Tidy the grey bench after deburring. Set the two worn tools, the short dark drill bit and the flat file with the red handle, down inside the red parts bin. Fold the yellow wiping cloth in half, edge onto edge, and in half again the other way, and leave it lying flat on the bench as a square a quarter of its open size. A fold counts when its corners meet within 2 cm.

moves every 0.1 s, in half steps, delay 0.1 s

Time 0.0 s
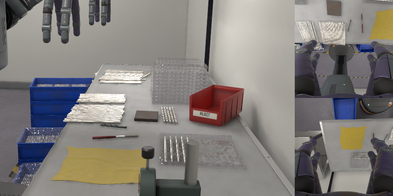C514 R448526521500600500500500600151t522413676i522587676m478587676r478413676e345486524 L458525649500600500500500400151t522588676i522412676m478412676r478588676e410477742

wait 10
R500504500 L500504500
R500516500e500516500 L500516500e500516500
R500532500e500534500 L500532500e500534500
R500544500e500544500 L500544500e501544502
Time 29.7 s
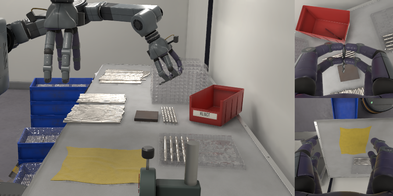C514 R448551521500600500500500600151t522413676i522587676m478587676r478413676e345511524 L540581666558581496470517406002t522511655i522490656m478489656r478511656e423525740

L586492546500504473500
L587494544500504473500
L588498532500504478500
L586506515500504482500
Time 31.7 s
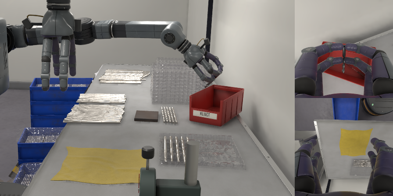C514 R446557518500600502493498600151t522413676i522587676m478587676r478413676e342517521 L580581675578562493472526408002t522511655i522490656m478489656r478511656e430543718

R490546485505484502500
R493552490505482502500e495546482
R495556494504478500500e497554481 L500500500
R498560501504476500500e501554484
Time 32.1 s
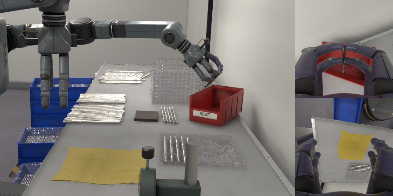C514 R444566515499600506482494598151t522413676i522587676m478587676r478413676e341524518 L580581675578562493472526408002t522511655i522490656m478489656r478511656e430543718

R504564509506472499500e506556486
R509564518506470499500e512556487
R514564524504468500500e517558489
R519562533504464500500e525556492
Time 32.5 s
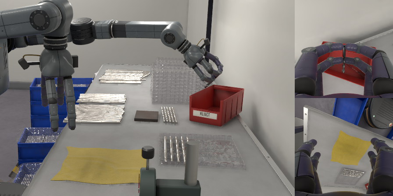C514 R445580517498599511461490592151t522413676i522587676m478587676r478413676e342537515 L580582675578562494472526408002t522511655i522490656m478489656r478511656e430543718

R525560541504462498500e530556494
R529554548503462496500
R532548555503460496500
R535544561500458496500e544546503
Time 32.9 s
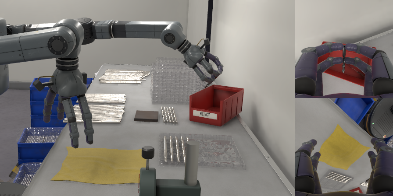C514 R451595527496599513433488574151t522413676i522587676m478587676r478413676e351552514 L580582675578562494472526408002t522511655i522490656m478489656r478511656e430543718

R537536564499458494500e545538504
R538528566497460495500e546528506
R536522567497460495500e547524510
R538518571495458494500e551520512
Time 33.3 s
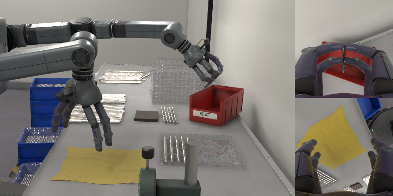C514 R458602539495599511416490553151t522413676i522587676m478587676r478413676e358558515 L580582675578562494472526408002t522511655i522490656m478489656r478511656e430543718

R533514566495462494500e545518513
R529508557496466496500e539510512
R525506554496468496500
R524502548495472494500
